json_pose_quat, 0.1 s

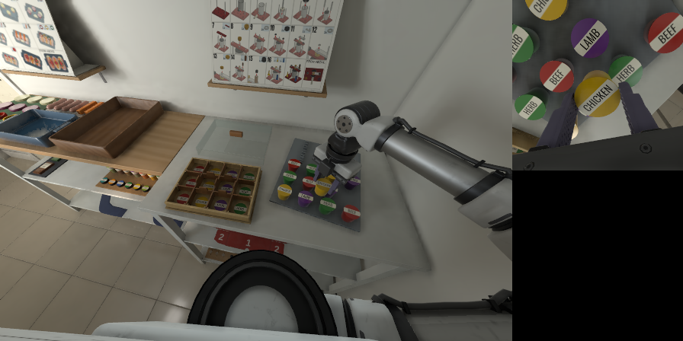R 573 -185 111, 0 -1 -100, -79 -61 1, 48. Base. Camera 248 5 534, 65 4 -76, 6 -100 0
{"arm": {"position": [0.573, -0.185, 0.111], "rotation": [0.004, 0.897, -0.442, 0.001], "gripper": 0.048}, "base": [0.000, 0.000, 0.000]}

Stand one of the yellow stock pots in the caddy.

{"arm": {"position": [0.568, -0.128, 0.110], "rotation": [0.001, 0.897, -0.442, 0.000], "gripper": 0.045}}
